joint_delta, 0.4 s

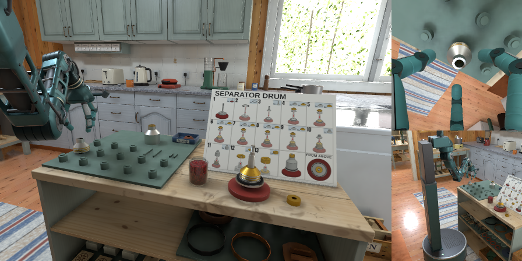R joints -39 29 101 -20 -93 -156, 468 278 116, 3 0 -100, -99 -14 -3, 70, tips 0 -43 153, 37 22 152, -37 22 153. Torso joints 628. Base. Camera -102 -421 340, 89 37 -28, 39 -92 3

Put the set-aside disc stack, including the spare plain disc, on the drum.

R475489480498513517501t500500500i500500500m500500500 B500500500
